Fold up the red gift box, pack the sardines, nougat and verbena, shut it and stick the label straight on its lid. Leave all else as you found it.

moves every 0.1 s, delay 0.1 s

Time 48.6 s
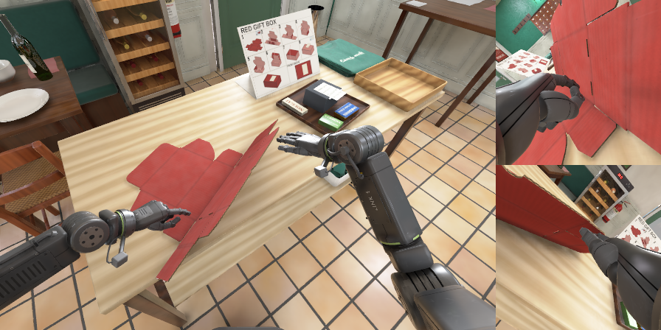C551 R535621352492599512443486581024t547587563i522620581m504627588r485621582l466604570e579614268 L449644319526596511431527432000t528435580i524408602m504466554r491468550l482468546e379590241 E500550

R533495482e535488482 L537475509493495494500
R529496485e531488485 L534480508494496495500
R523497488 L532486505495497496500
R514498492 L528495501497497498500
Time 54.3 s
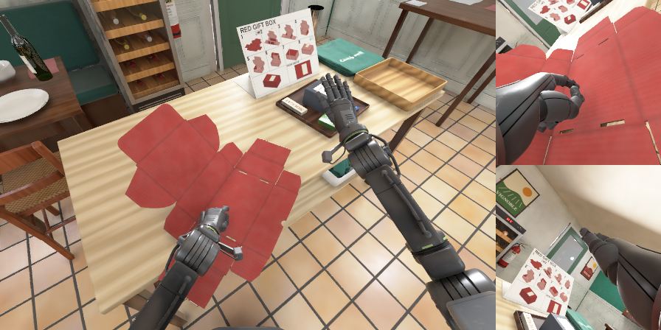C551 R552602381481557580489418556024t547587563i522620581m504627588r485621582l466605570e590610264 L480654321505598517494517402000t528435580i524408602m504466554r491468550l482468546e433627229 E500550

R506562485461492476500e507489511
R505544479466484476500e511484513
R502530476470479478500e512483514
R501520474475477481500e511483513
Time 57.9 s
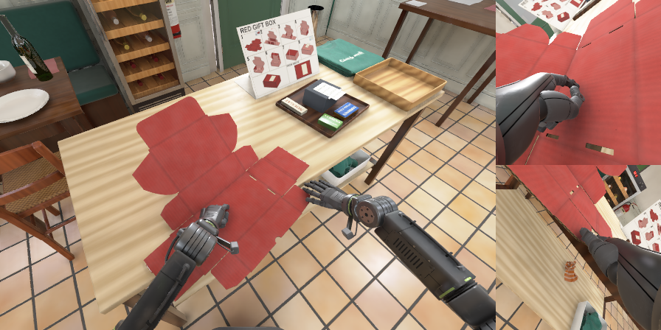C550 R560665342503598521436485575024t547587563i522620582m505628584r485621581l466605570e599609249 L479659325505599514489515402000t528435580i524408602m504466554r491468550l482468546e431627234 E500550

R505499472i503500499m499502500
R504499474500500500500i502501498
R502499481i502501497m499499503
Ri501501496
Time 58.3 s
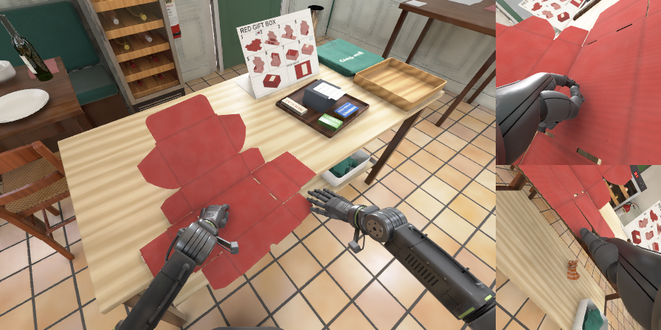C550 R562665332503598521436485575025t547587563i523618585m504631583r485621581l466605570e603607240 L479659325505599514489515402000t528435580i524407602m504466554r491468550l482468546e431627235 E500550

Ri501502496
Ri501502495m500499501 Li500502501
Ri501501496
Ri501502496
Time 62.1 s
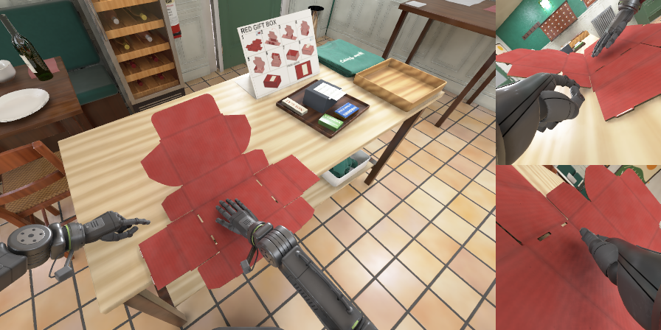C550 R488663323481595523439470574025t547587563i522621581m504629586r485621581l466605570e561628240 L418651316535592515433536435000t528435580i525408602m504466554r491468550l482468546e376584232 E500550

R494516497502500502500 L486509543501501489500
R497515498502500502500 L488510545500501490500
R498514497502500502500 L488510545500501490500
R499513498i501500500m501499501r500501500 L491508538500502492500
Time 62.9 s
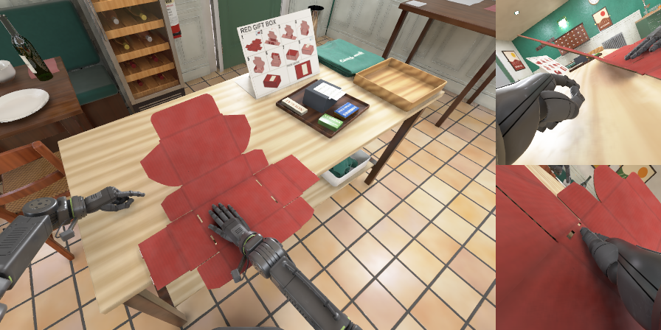C550 R483670322477593529441463572028t547588562i522624577m502633581r485625578l466605570e557628239 L409656339555583514440550438000t528435580i525408602m504466554r491468550l482468546e391601258 E500550

Rm502495506r501495506
Ri502496504m503494507r501495506
Ri502496504r501495506l500498502
Ri502495504m503494507 L501499500
Ri502496504m503494507r501495506l500498502
Ri502495504m503493507r501495506
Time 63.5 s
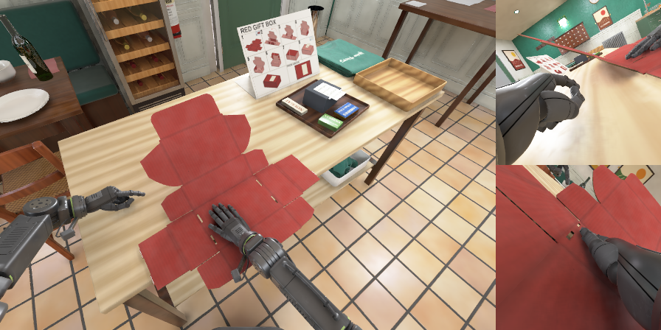C550 R483670323476593529442462572027t547587562i522622579m503631583r485624580l466603571e557628239 L410656340554583514440550437000t528435580i525408602m504466554r491468550l482468546e391601258 E500550

Ri503496503m503493508r501494506
Ri503497501
Ri503497501r501494506
Ri503498500m503492508r501494507
Ri502496503m504492509r501494507 L503499501
Ri501497502m504491510l500498502 L512499507501501499500
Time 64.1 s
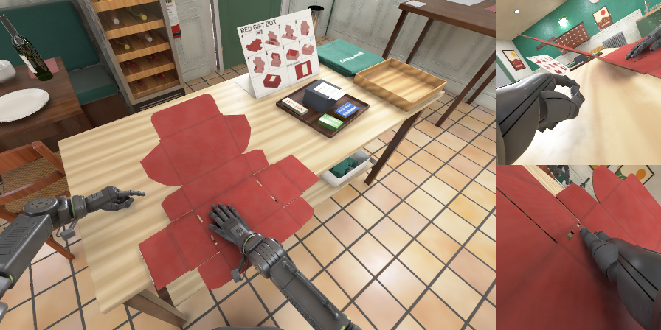C550 R483670323477593530442462572027t547587563i524622578m503631583r485623580l466603571e557628239 L410656340554583514440550437000t528435580i525408602m504466554r491468550l482468546e391601258 E500550

Ri500497503m504492509r501493508 L524500513501501497500
Rm504490511r501492508 L532500519501502496500
Ri500498504r501492508 L536500520501502496500
Rm504489511r501492509l501498502 L535497519501503496500e514504517
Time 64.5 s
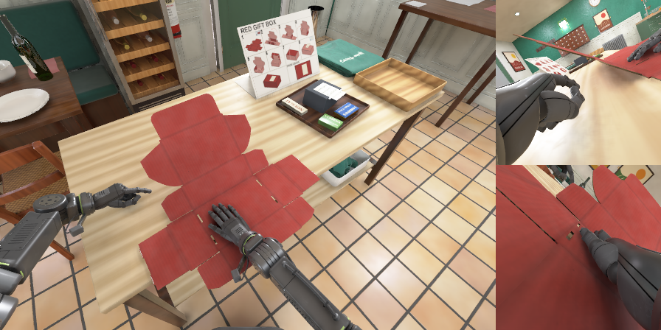C550 R483670323477593530442462572026t547587563i524621578m503631583r485623580l466603572e557628239 L415656343556581514441552438000t528435580i525408602m504466554r491468550l482468546e394603261 E500550

Ri499497504m504490510 L532495514501503496500
Ri499497504m504490510r501492509l501498502 L525491507501505495500
Ri499497504m504489511l500498502 L520488500501506495500
Ri499497504 L519487496500508496500
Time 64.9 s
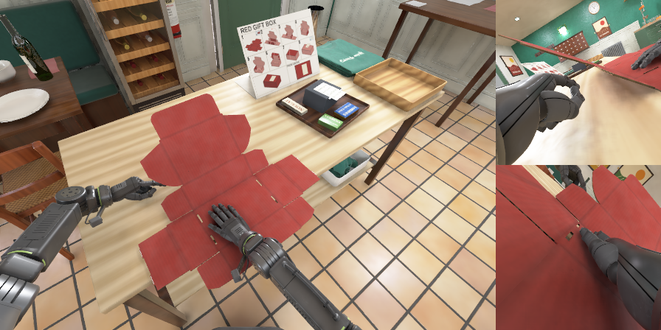C550 R483669323476592530442462572026t547587563i524621580m503630584r485622581l467602572e557628239 L427655348561578512441556442000t528435580i525408602m504466554r491468550l482468546e398604266 E500550

Rm504489511r501492508 L521487495498510498500
Ri499498503m504488511 L527489497496512501500
L532491498494513504500
Ri498497504m504488512r501493507l500499502 L537492500494512507500
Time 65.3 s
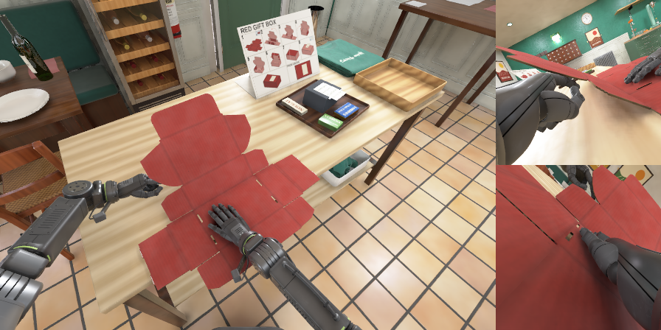C550 R483669323476592530442462572026t547587563i523621580m503630585r485622582l467602573e557628239 L433651347564577505437556447000t528435580i525408602m504466554r491468550l482468546e398604267 E500550

Rr502492507 L539491500496511510500
R501508497i498496505l500500501 L539491497499508513500
Rl500501500 L538491491503506514500i499499500e489493495
Rr502491508 L533494484507503515500
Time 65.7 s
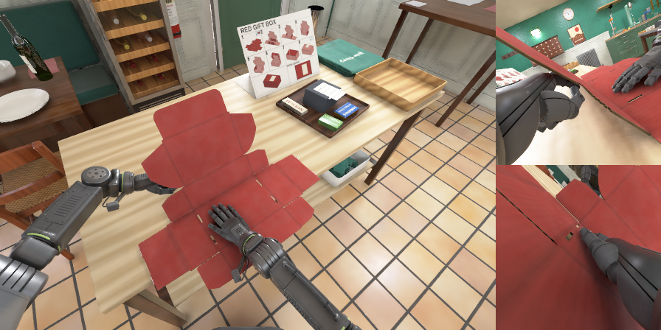C550 R483669323476592530442462572026t547587563i523621581m503630585r485622582l466602573e557628239 L445649346556583494425547453000t528435580i524408602m504466554r491468550l482468546e399603270 E500550

Ri499497503r501493507 L528496477511502515500
L524500472512500515500i501499499
Rm505488511l500501499 L523503470512498514500i502499499
Ri498496504 L520507472511497512500
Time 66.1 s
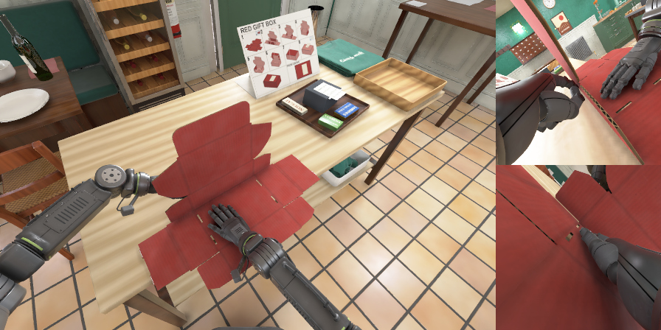C550 R483669323476592530442461572026t547587563i523621581m503630585r485621581l467602573e557628239 L454648340540592501417537459000t528435580i522407602m504466554r491468550l482468546e393600265 E500550

Ri498496505r502493508l500501498 L517510476509497509500
Rm505487512 L512512483506498506500i503501500
Rr502492508l500501498 L508512489
Ri499495505r502492508l500501499 L504509494
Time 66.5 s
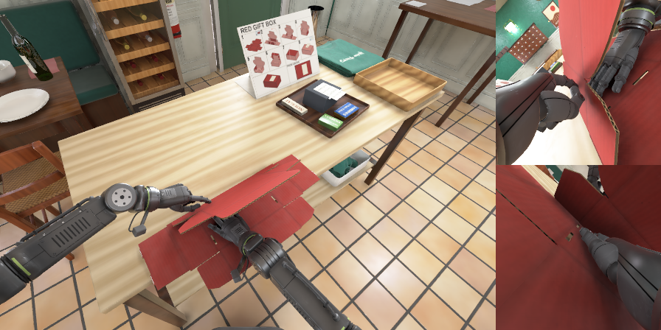C550 R483669323476592530442462572026t547587563i522621581m503630585r485622582l467603573e557628239 L459651333529595512414531459000t528435580i523407601m504466554r491468550l482468546e389599259 E500550

Rm505487512r502492508 Li503502501
Rl500502497 Li504502501
hold
Rm506486512 Li504504501
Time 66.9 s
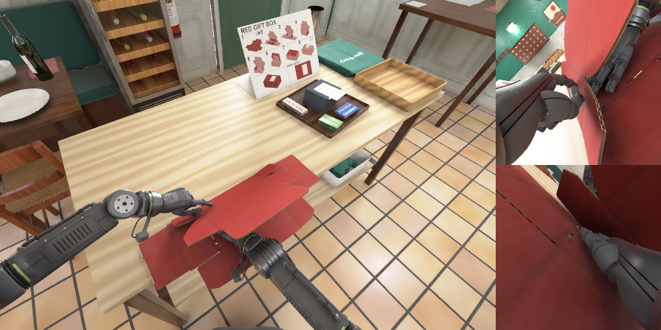C550 R483669323476592530442461572025t547587563i522621581m503629585r485622582l467603572e557628239 L459652332529595514415532459000t528435580i523405601m504466554r491468550l482468546e389599258 E500550

Rl499501499 Li505504502
L500499503498502500500i505505502
Rm506486513 L495491510496503498500
Rl500502498 L488486519493504494500i505506502
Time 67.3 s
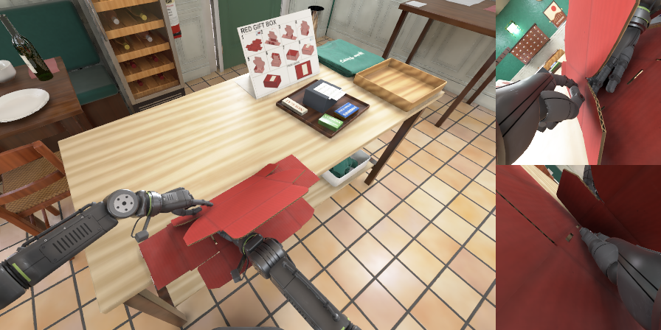C550 R483669323476592530442461572025t547587563i522621581m503629585r485621582l466604571e557628239 L459652332530595513415533459000t528435580i523406601m504466554r491468550l482468546e389599258 E500550

L481485527491505491500
L476491532490503489500i502504501
L474500532491500489500
L469506522494496492500i500499500
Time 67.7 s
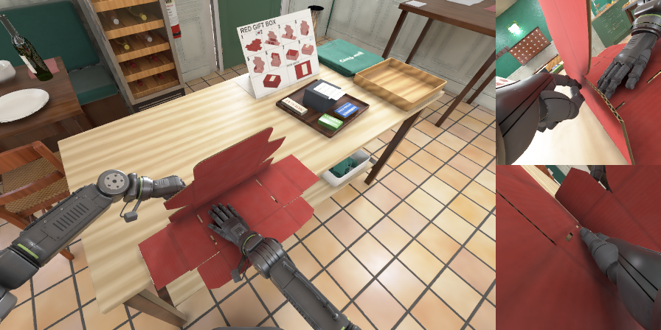C550 R483669323476592530442461572025t547587563i523621581m504629585r485621582l466604570e557628239 L453648340539592502417537459000t528435580i528411603m504466554r491468550l482468546e392600263 E500550

Ri498496505 L462507505496494497500i498497499
L454505487498493502500i496497499e480488480
L448502474500493506500i497498499
Rr502493507 L445501466500493508500
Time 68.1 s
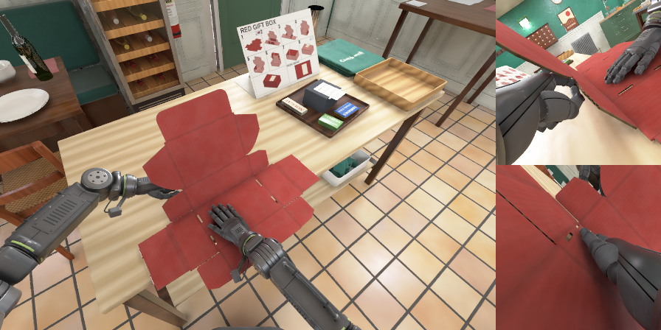C550 R483669323476592530442461572025t547587563i523621581m504629585r485621582l466604570e557628238 L441650342543590500421538452000t528435580i525409602m504466554r491468550l482468546e393600264 E500550

Ri498495505 L445500463500494509500
L452499462499495510500
L465497460499496513500
Ri498496504 L484495458498497515500
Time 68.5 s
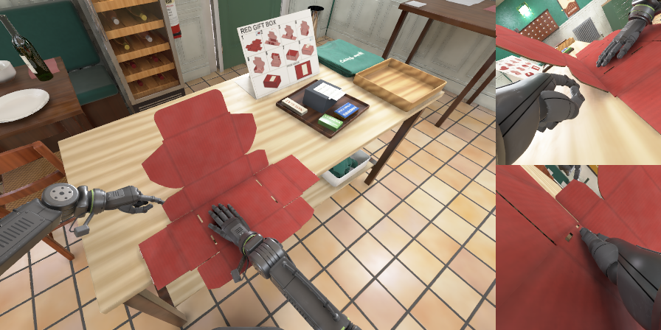C550 R483669323476592530442461572025t547587563i523621581m504629585r485621582l466604570e557628239 L423651331533594503421530446000t528435580i525408602m504466554r491468550l482468546e382592252 E500550

L504493457497499518500
L522493458496500517500
Rm505485513 L535495463496499515500
L544499470497497511500
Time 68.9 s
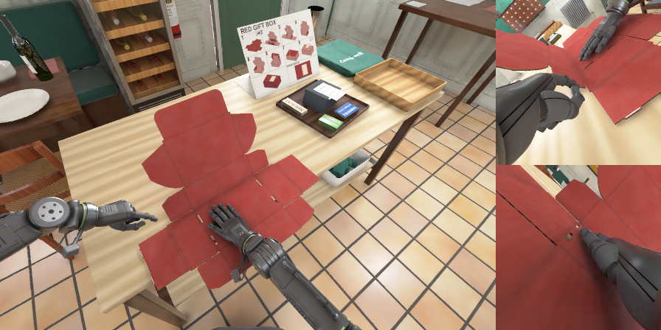C550 R483669323476592530442461572025t547587563i522621581m504629585r485621582l466604570e557628239 L425649316512599500418510444000t528435580i525408602m504466554r491468550l482468546e372575244 E500550

Rr501493507 L551502477498495507500
L545502485499495504500
L530501492
hold
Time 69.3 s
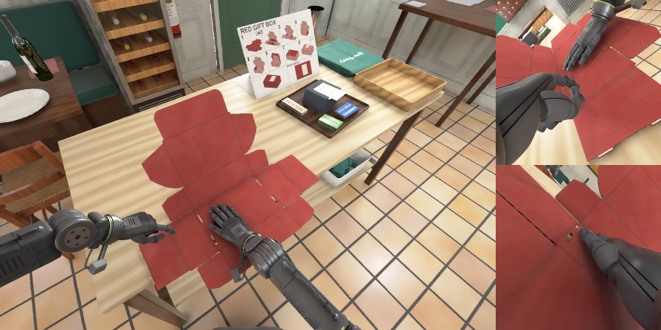C550 R483669323476592530442461572025t547587563i522620581m504629585r485621582l466604570e557628239 L437650309505600499420504440000t528435580i525408602m504466554r491468550l482468546e373577245 E500550

Rr502494507
hold
hold
R512497491497495497500r502492508 L502501501501499500500
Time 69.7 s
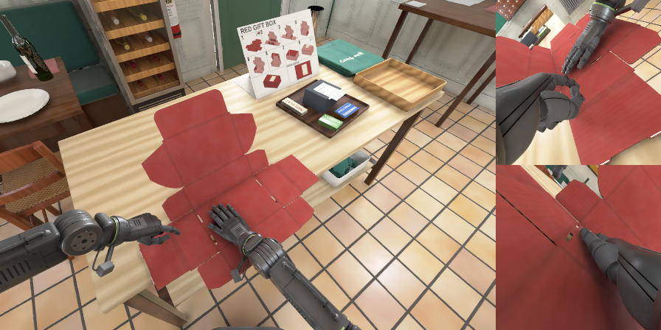C550 R483669323476592530442461572025t547587563i522621581m504629585r485622582l466604570e557628239 L439650309505600499420503440000t528435580i525408602m504466554r491468550l482468546e374579245 E500550

R524488482497491498500r502491508 L505501502501498499500
R539488471499491499500m504486513 L509501503501497499500
R549494464500493501500i500500501 L513500504501497499500
R555500460502495503500i501503497m501494505r499503497 L515501506501496499500
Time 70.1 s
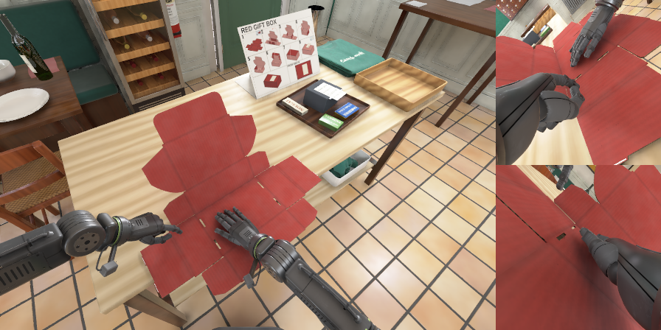C551 R490666317475592528437462567019t547587563i521617585m508621594r487614590l466604570e567627238 L441650310506600500422505438000t528435580i525408602m504466554r491468550l482468546e375580244 E500550

R556503460503496504500i502503497m501496503r498507494 L518502508502496498500
R554504461503497503500i501501498m500499501r498507493 L523503513502495498500
R551504462502497503500i501500500r499505495 L529504518502495498500
R548504463501497502500m499501499 L537505524503495498500
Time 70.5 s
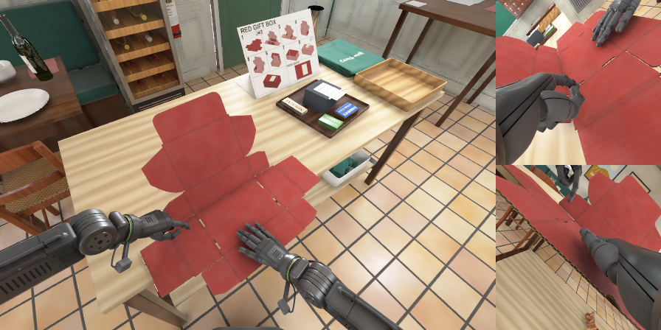C550 R509667303469590531436457563019t547587563i522618585m509620595r485620583l466604570e589617226 L448651314508600502425507434000t528435580i525408602m504466554r491468550l482468546e379589246 E500550

R545503465501496502500i500502497m498502498 L544506530503495498500
R542503466501496502500i500503496m497503497 L550506534503494498500
R540504468501496502500m495504497 L553507536503494498500
R535510472502497502500m496506494 L550509534503494498500
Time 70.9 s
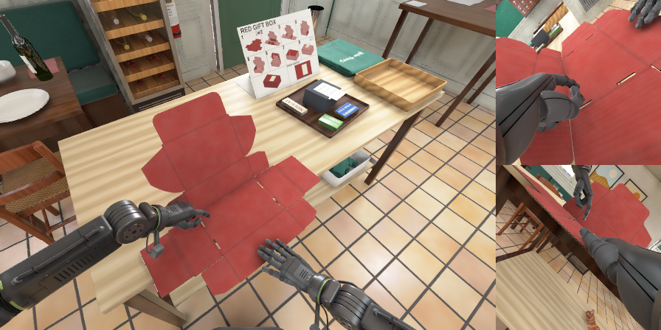C550 R521668293466589531434454560021t547587563i522618585m507622592r485622582l466604570e599609222 L461653323510599504429510430000t528435580i525408602m504466554r491468550l482468546e387600250 E500550

R529518477502497502500m498505494 L544512529503495498500
R515528489502498502500i500499500m499503496 L531517520
R501533502502499502500i500502497m500502497 L518520512
R487524518m500501499 L507518505
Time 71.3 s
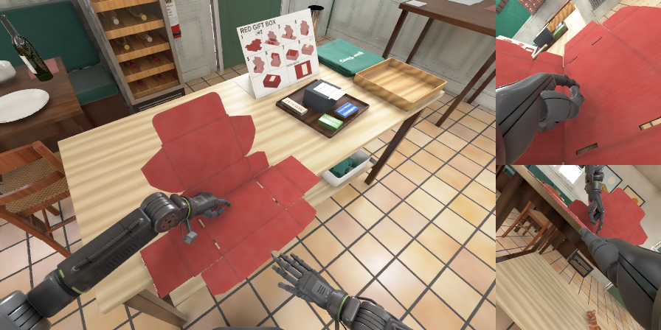C550 R528674287463587532434451557023t547587563i522617586m504628586r485622582l466604570e605603220 L474657332512599507433513427000t528435580i525408602m504466554r491468550l482468546e401611257 E500550

R479511528501500501500 L502514501
R482502524 L500510499
R490499515 L500509499
Li499502501
